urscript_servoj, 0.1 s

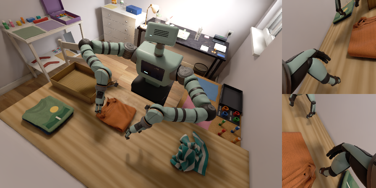R joints 102 65 -79 111 89 -73 75, 554 -115 118, 7 -3 -100, 92 38 5, 40, tips 12 13 104, 18 65 105, 3 66 105. L joints 87 62 -63 101 98 -72 46, 575 130 92, 0 0 -100, -82 57 0, 57, tips 13 -5 104, 18 -74 105, 3 -74 105. Torso joints 204. Base. Camera 873 245 794, -62 -24 -75, -49 86 12
servoj([1.7776, 1.1311, -1.3718, 1.9411, 1.5528, -1.2668, 1.3057]) # right
rq_move(130) # right
set_thumb([0.012, 0.013, 0.104]) # right
set_index([0.018, 0.065, 0.105]) # right
set_middle([0.003, 0.066, 0.105]) # right
servoj([1.5118, 1.0842, -1.1013, 1.7610, 1.7077, -1.2497, 0.8066]) # left
rq_move(76) # left
set_thumb([0.013, -0.005, 0.104]) # left
set_index([0.018, -0.074, 0.105]) # left
set_middle([0.003, -0.074, 0.105]) # left
set_torso([0.204])
set_base([0.000, 0.000, 0.0000])

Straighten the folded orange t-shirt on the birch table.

servoj([1.7781, 1.1244, -1.3711, 1.9373, 1.6093, -1.3032, 1.3733]) # right
rq_move(129) # right
set_thumb([0.012, 0.014, 0.104]) # right
set_middle([0.003, 0.065, 0.105]) # right
servoj([1.5121, 1.0851, -1.1012, 1.7622, 1.7078, -1.2499, 0.8074]) # left
rq_move(75) # left
